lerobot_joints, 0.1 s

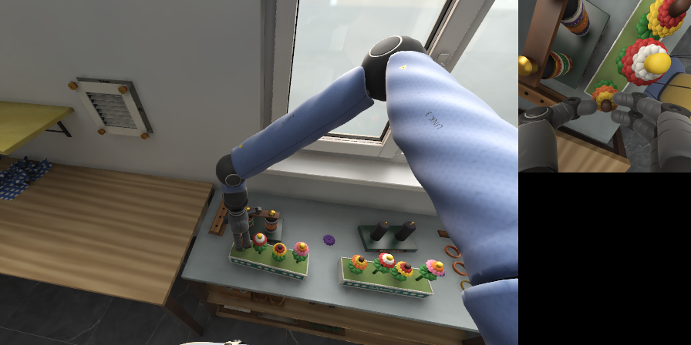R joints 97 -3 -125 110 -54 -5 -6, 529 157 895, 0 0 -100, -90 -43 0, 21, tips 0 -22 158, 15 21 160, -15 21 160. Torso joints 849. Base. Head 10 45. Camera 138 12 1666, 69 12 -71, 17 -99 0
{"j1.pos": 97.4, "j2.pos": -3.0, "j3.pos": -124.8, "j4.pos": 110.0, "j5.pos": -54.2, "j6.pos": -4.5, "j7.pos": -6.1, "grip.pos": 14, "thumb_x.pos": 0.0, "thumb_y.pos": -22.1, "thumb_z.pos": 158.2, "index_x.pos": 15.2, "index_y.pos": 21.3, "index_z.pos": 160.3, "middle_x.pos": -15.2, "middle_y.pos": 20.6, "middle_z.pos": 160.1, "t1.pos": 848.7, "forward.pos": 0.0, "left.pos": 0.0, "turn_left.pos": 0.0, "pan.pos": 9.9, "tilt.pos": 45.1}

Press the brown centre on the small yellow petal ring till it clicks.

{"j1.pos": 98.3, "j2.pos": -2.7, "j3.pos": -124.0, "j4.pos": 110.7, "j5.pos": -54.8, "j6.pos": -3.8, "j7.pos": -5.7, "grip.pos": 14, "thumb_x.pos": 0.0, "thumb_y.pos": -22.7, "thumb_z.pos": 158.2, "index_x.pos": 15.2, "index_y.pos": 21.1, "index_z.pos": 160.3, "middle_x.pos": -15.2, "middle_y.pos": 20.7, "middle_z.pos": 160.2, "t1.pos": 848.7, "forward.pos": 0.0, "left.pos": 0.0, "turn_left.pos": 0.0, "pan.pos": 9.8, "tilt.pos": 45.1}
